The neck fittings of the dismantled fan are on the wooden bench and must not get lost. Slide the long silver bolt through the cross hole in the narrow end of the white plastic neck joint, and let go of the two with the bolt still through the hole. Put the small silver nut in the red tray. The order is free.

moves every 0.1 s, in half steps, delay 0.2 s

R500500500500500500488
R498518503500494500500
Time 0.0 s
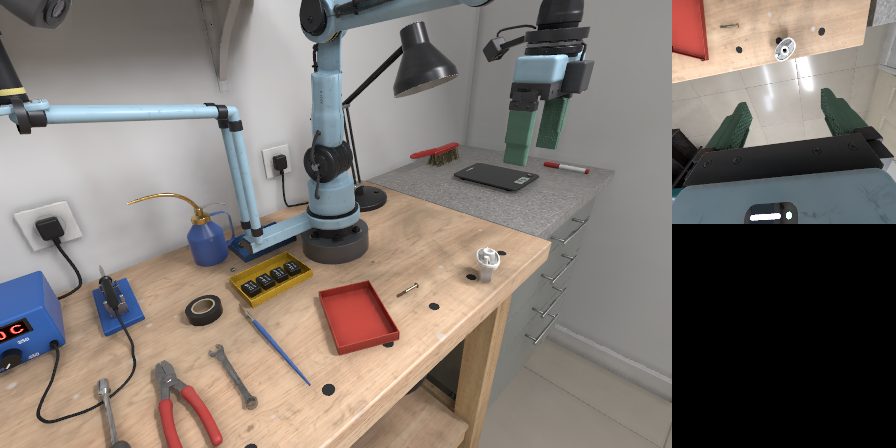C527 R570539373500600500576500565094

R494544510500484500500
R492578518500472500500
R489604524500462500500
R488618525500456500500
R487622527500454500500
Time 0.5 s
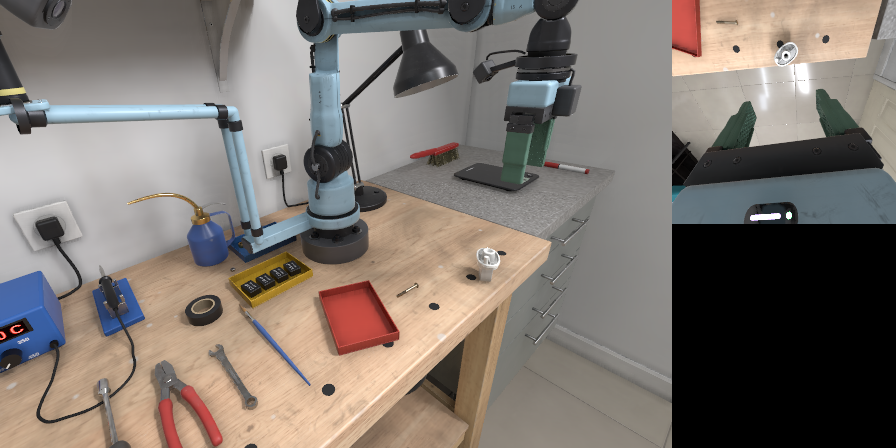C527 R569552376500600500564500576082

R487620527500456500500
R487614527500458500500
R488592521500466500500
R493568517502474501500
R495540509502486501500
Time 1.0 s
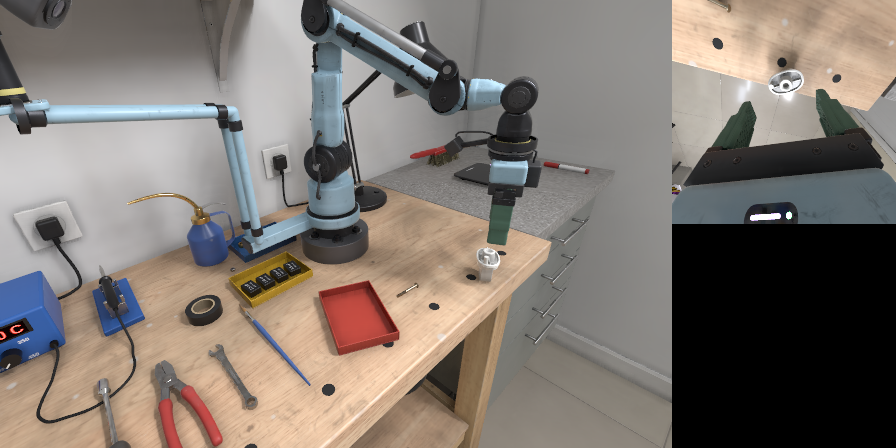C527 R566580382501600500534500594082

R498518503
hold
R500500500500500500500
hold
R500504500
R500516500
R500530500
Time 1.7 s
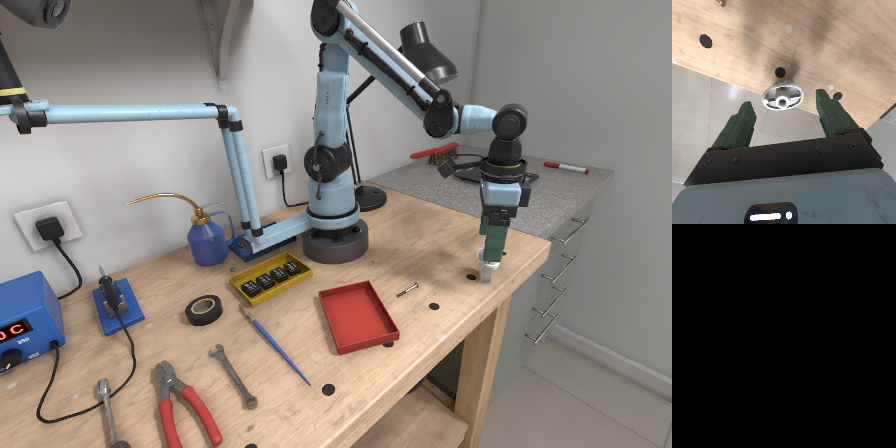C527 R565585384500600500528500596082

R500538500
R500536500
R500530500
R500524500
hold
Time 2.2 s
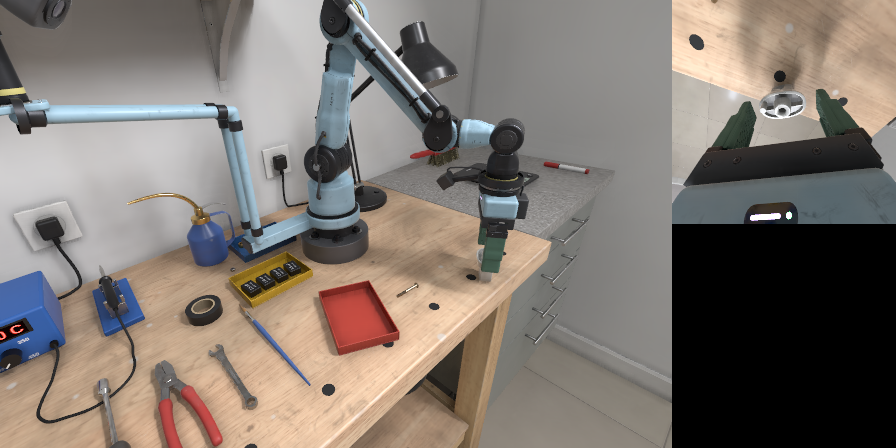C527 R565592384500600500528500596082

hold
R500500500
R500500500500500500460
R500500500500500500460
R500500500500500500460
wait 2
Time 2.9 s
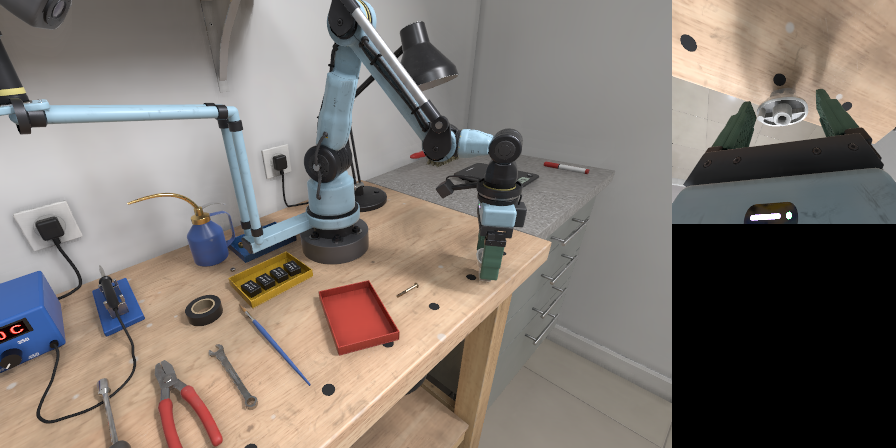C527 R565595384500600500528500596081

R500500500500500500460
R500500500500500500490
R500500500500500500490
R500500500500500500490
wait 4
R492480498500496500500
R480462491500488500500
R450462478500470500500
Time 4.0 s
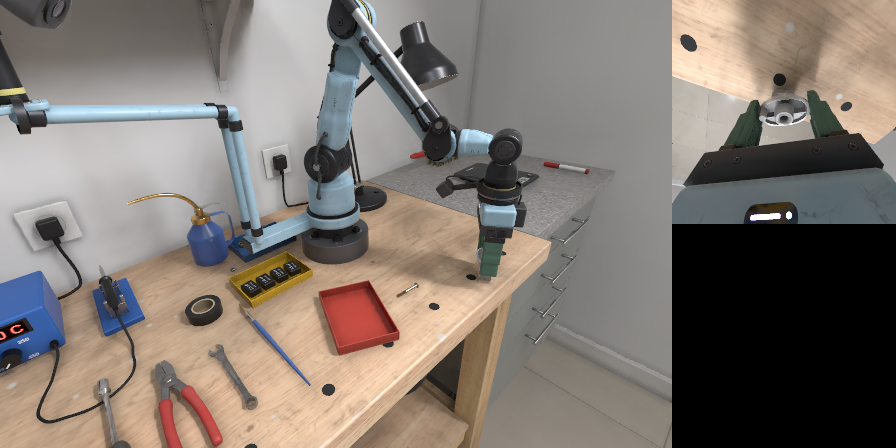C527 R565594383500600500527500596061

R420476466500452500500
R400490457499440502500
R394496456497436501500
R394500456497436501500
R394500456499436502500
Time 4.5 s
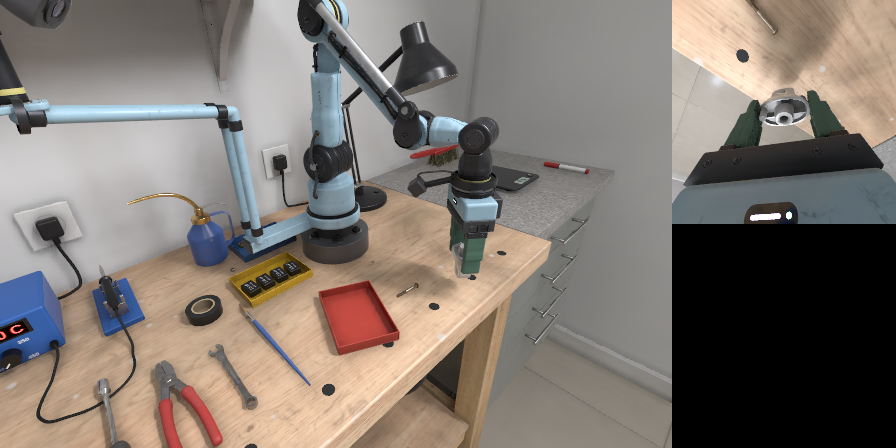C527 R547588376500600500490500599061

R402502458499440502500
R413504462499448502500
R439512474499464502500
R463516484499478502500
R483512493
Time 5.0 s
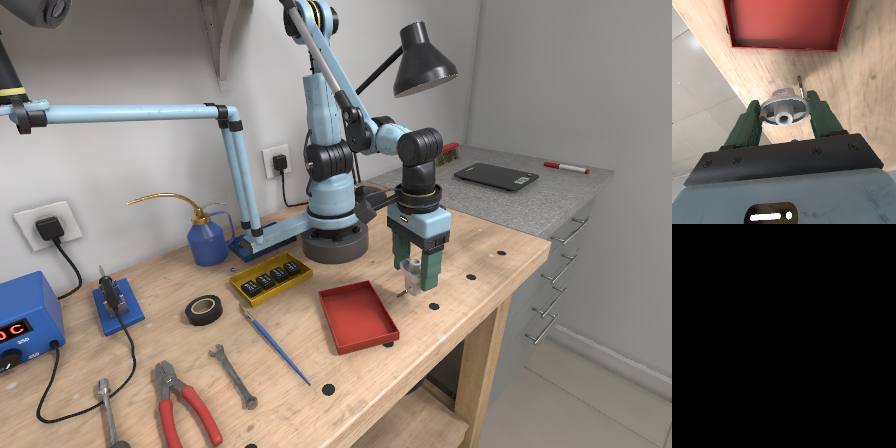C527 R526589367501600500448500585061

hold
hold
hold
R503510499
R504520498
R504524498
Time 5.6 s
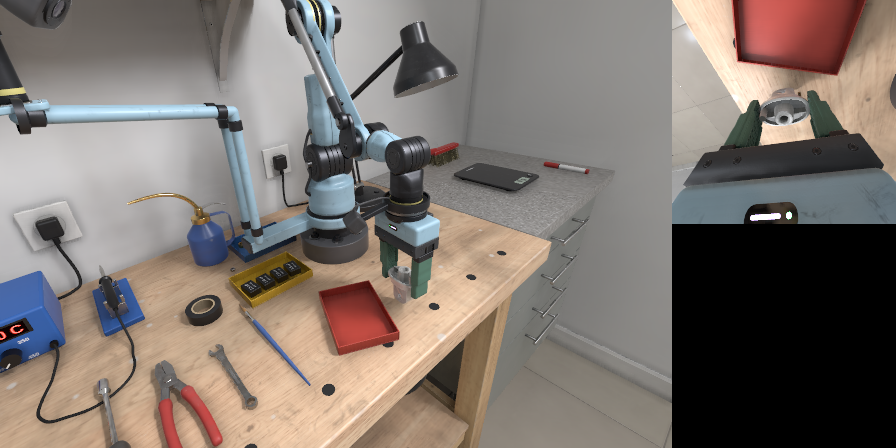C527 R523591366500600500444500583061

R501518498500500500521
R500510500
R500504500
hold
hold
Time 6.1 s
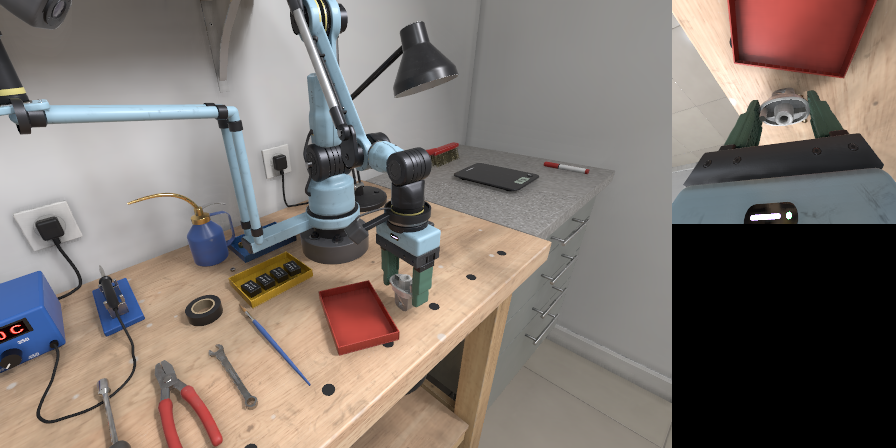C527 R524595365500600500444500583061

hold
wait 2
R516500516500498500500
R533500535500498500460
R543500557500496500460
R540500567500498500460
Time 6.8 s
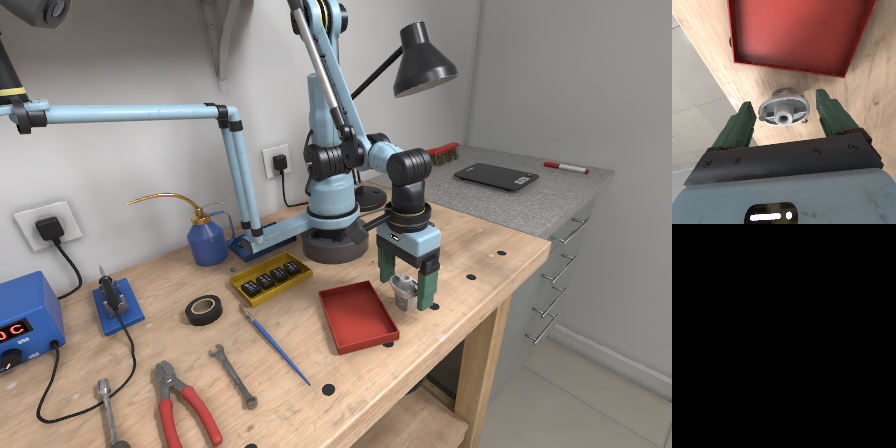C527 R526595367500600500444500583082

R532502562
R521502544503502499461
R509500524
hold
R501500503500500500500
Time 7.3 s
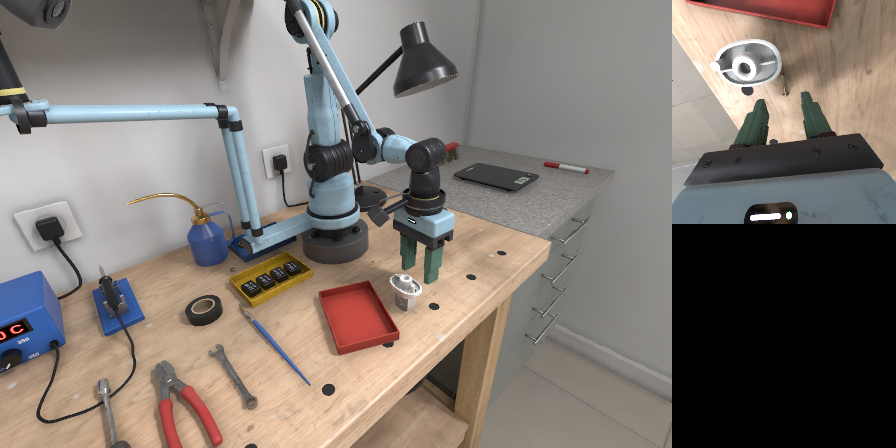C527 R533595380500600500443500582031

hold
hold
hold
hold
R498516499
R499532497
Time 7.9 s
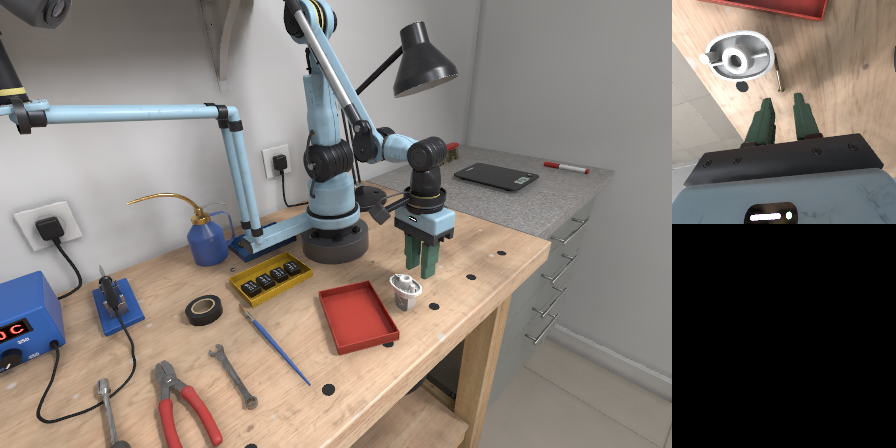C527 R534595381500600500443500582028

R499540497
R501532498
R500518500
hold
hold
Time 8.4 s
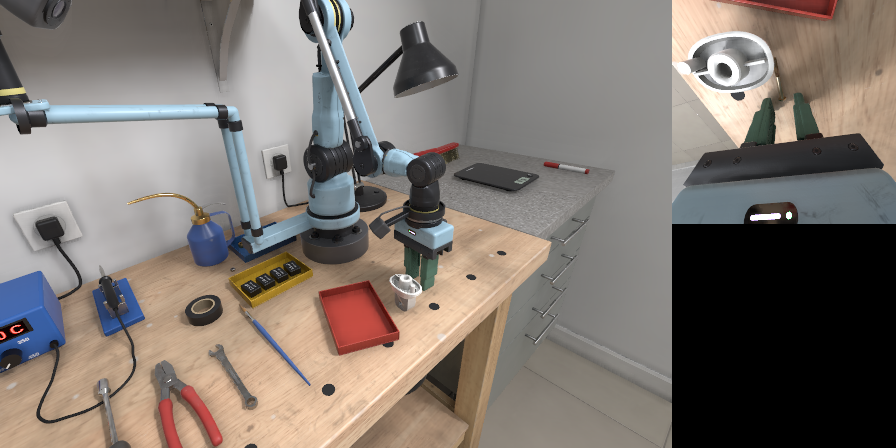C527 R533602380500600500443500583028

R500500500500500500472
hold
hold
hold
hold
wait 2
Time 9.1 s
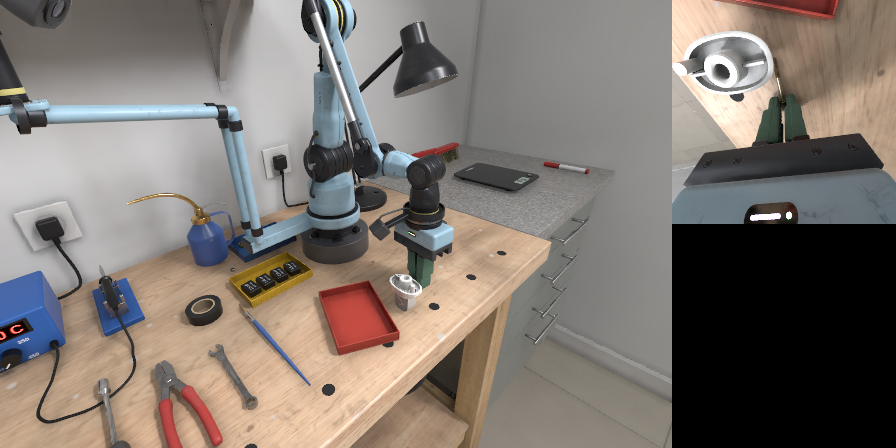C527 R533602380500600500443500583009

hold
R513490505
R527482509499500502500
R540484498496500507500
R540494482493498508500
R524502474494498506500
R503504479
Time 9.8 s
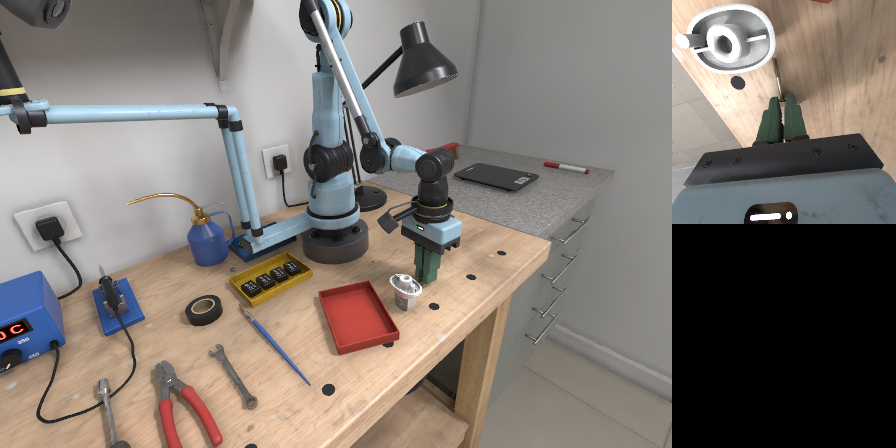C527 R539600380497600498443500582010

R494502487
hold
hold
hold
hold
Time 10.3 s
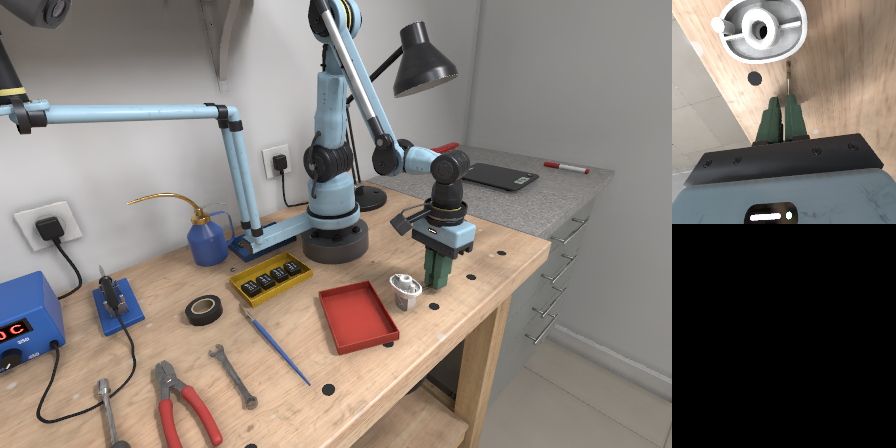C527 R540600377495600496443500582010

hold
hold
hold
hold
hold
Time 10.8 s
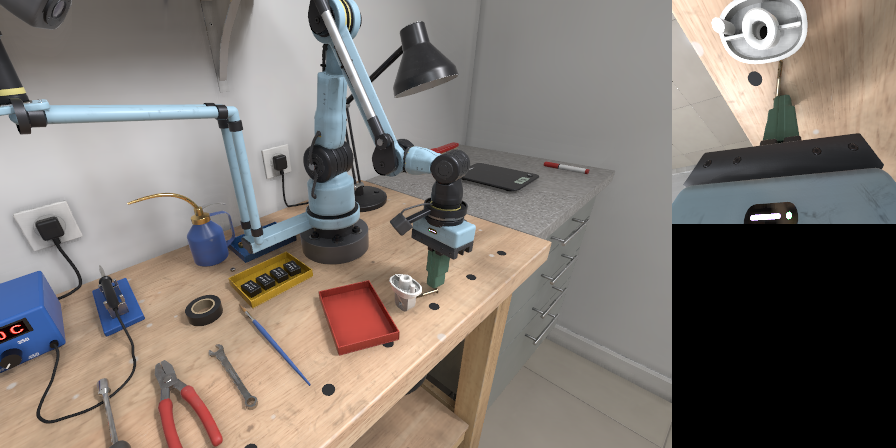C527 R540600377495600496443500582000

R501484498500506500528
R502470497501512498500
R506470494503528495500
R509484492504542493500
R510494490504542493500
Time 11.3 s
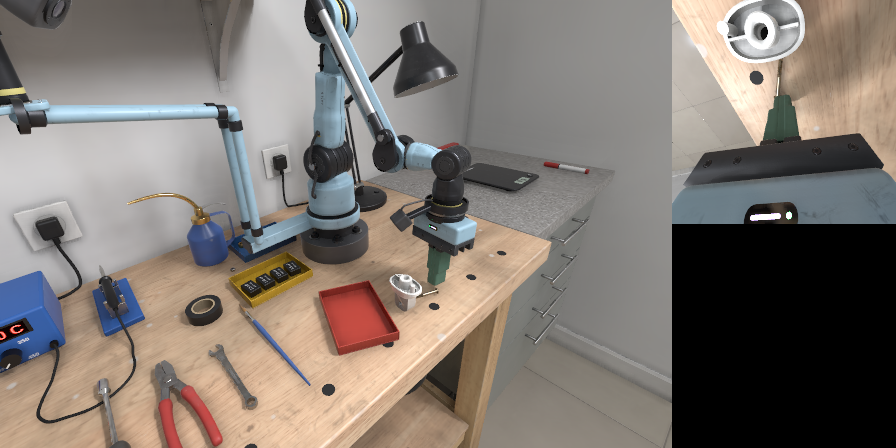C527 R540596376496600497447500585006

R507498492503532495500
R503500495502518497500
hold
hold
hold
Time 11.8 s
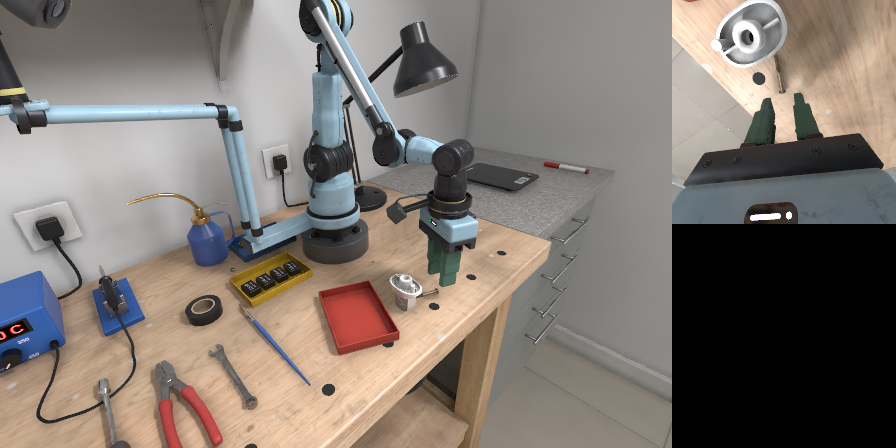C527 R542595375500600500471500596028

R501516503
R501532503
R502538501
R500530500
R500518500
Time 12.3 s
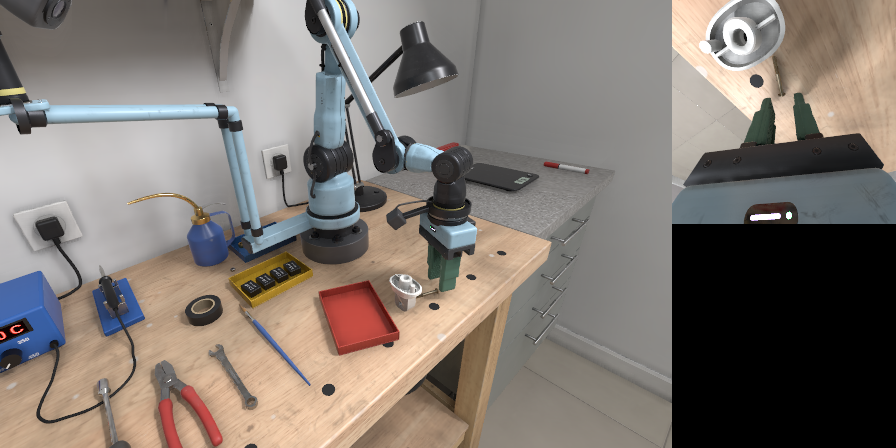C527 R542600375500600500471500596028

hold
hold
R500500500500500500472
hold
hold
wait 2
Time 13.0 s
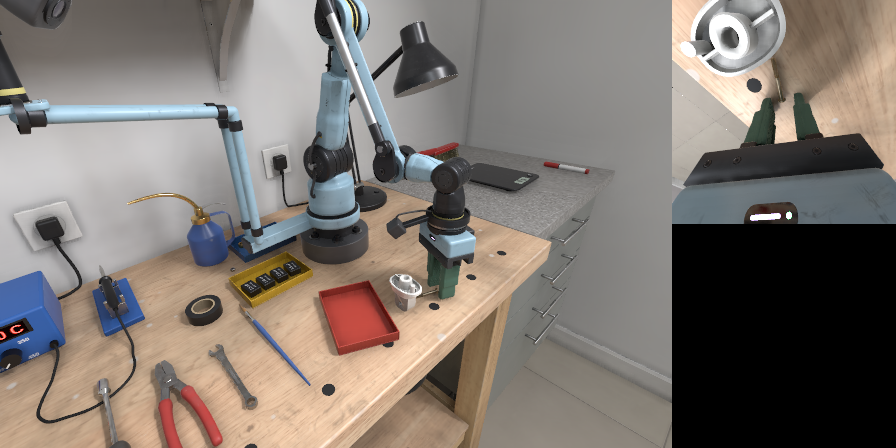C527 R542602375500600500471500596028

hold
hold
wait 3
R500486504499490502500
R500474509498478503500
R500480516496462507500
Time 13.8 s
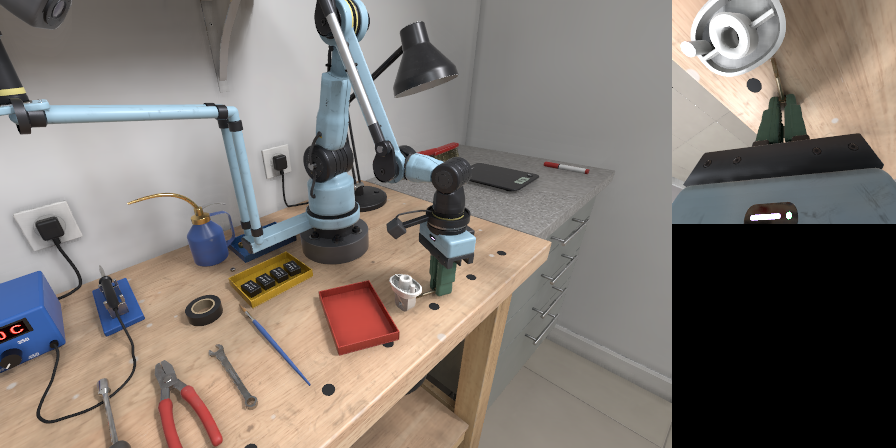C527 R542602375500600500469500595009

R499496518495452509500
R493506508496462507500
R486508497
R488506493
R493502496
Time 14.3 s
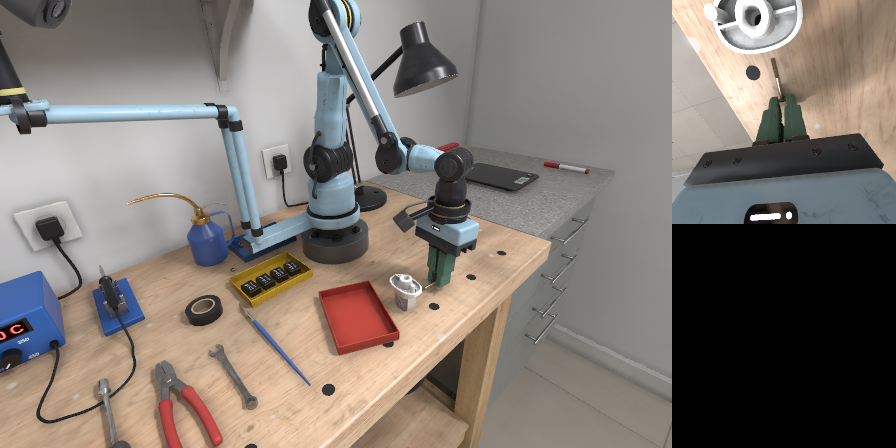C527 R541600377495600497444500583009

hold
hold
hold
R496500495500502500500
R492500491500504500500
R488502489500504500500
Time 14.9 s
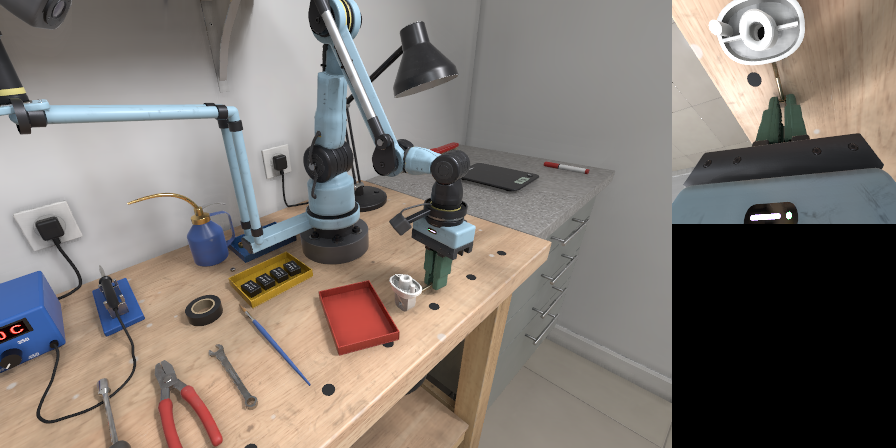C527 R540600377495600497444500583009

R490500490
R494500494500502500500
hold
hold
R491500495
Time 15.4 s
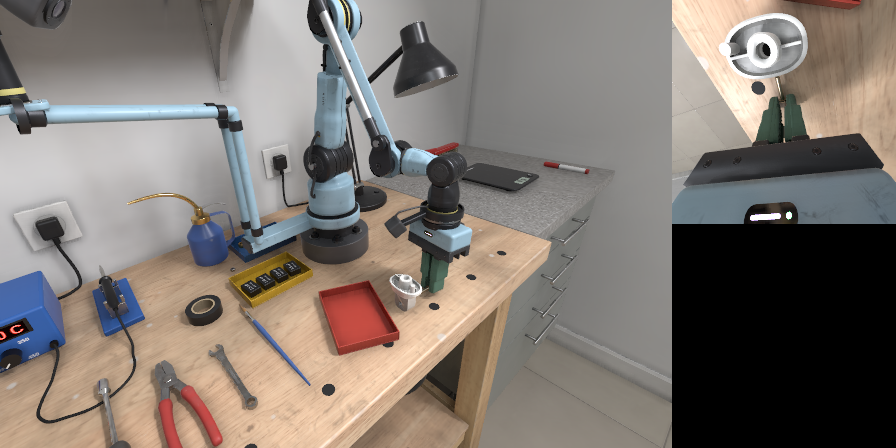C527 R538600375495600497447500585009

R483500490
R474500485
R473500482
R473500482
R477500484
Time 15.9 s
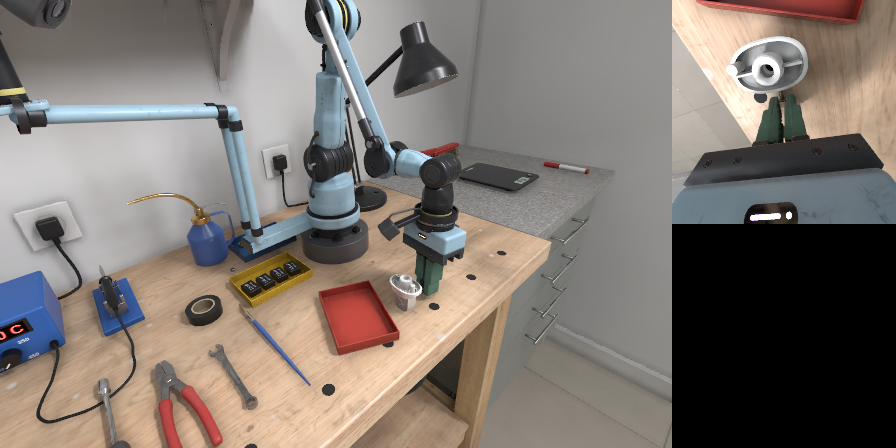C527 R534600372496600497447500585009

R484500491
hold
hold
hold
R501500498500498500519
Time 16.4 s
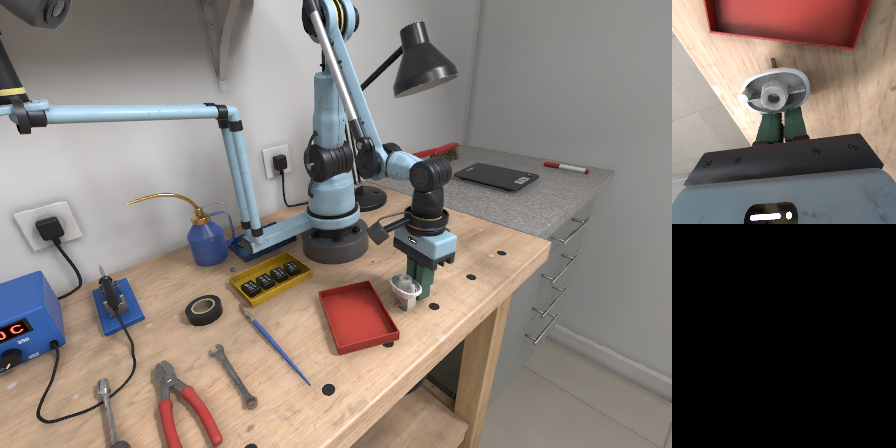C527 R531600370495600497447500585009

hold
hold
hold
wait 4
R516480512
R530458520500502500500
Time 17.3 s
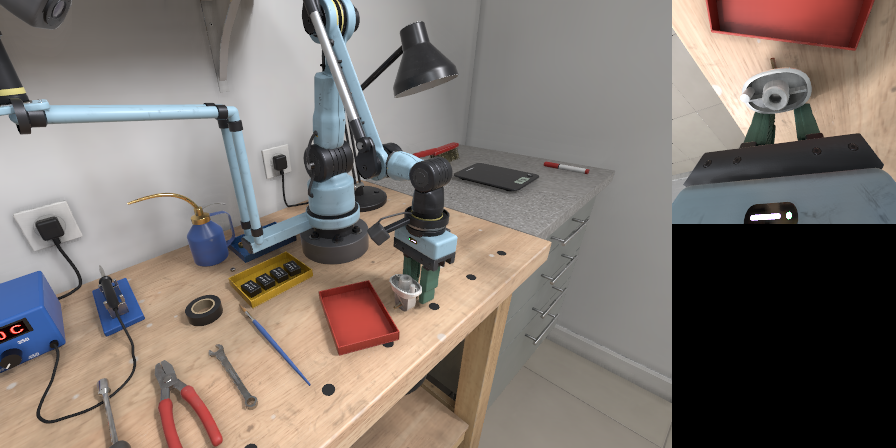C527 R531600370495600497446500584028

R526426519499512502500
R505408507498528503500
R463412488497548505500
R426434469498564508500
R396468452498572508500
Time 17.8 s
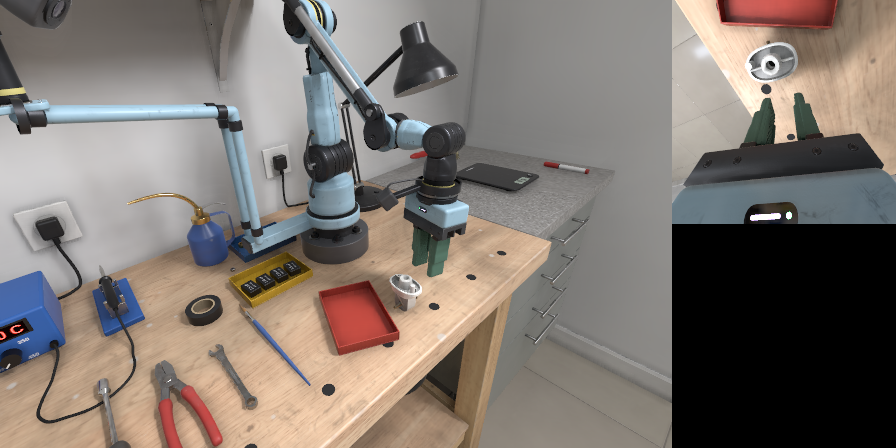C527 R533584372493600497460500592028

R388494443500574509500
R389516437500570507500
R392524436500568507500
R393526434500568507500
R396526432500566507500
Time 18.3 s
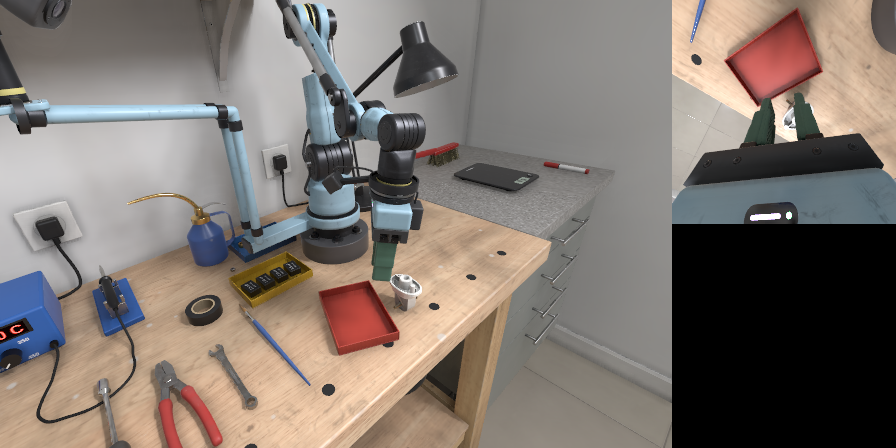C527 R508582359487599503517499599028

R397528427500566507500
R398528428502564508500
R402530433503560506500
R413532443501552505500
R436536466501536503500
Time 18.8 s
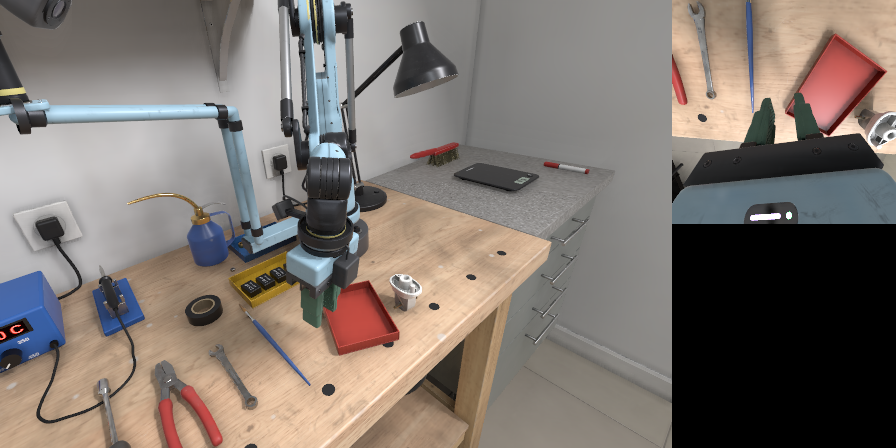C527 R484588343486598512564499577028

R459534488501520503500
R481524501
hold
hold
hold
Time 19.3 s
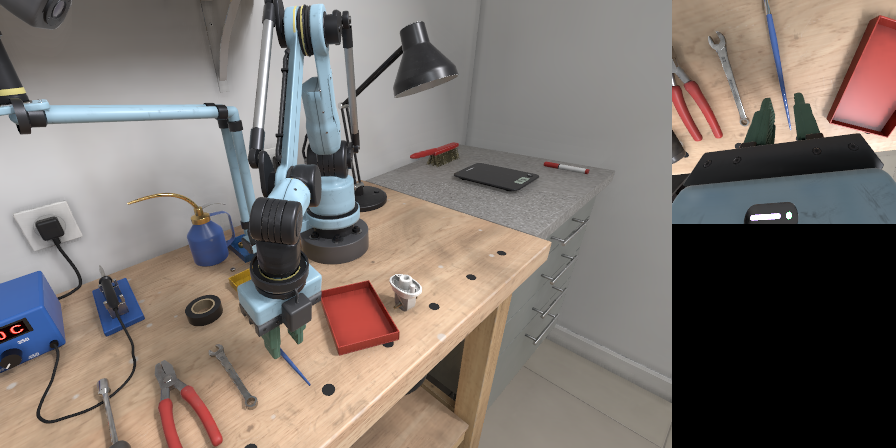C527 R475595339487598515576500565028

R501518498
R502536501
R502540501
R502530501
R500518500
R500508500
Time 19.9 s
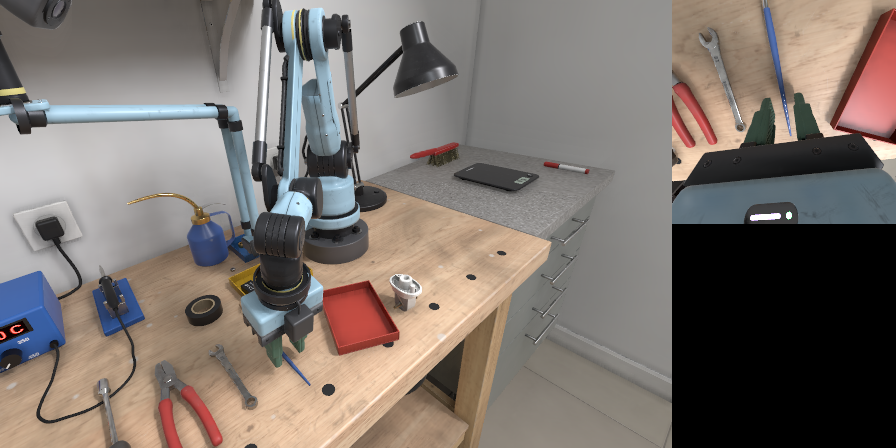C527 R475600339487598515576500565028

hold
R500498500500500500472
hold
hold
hold
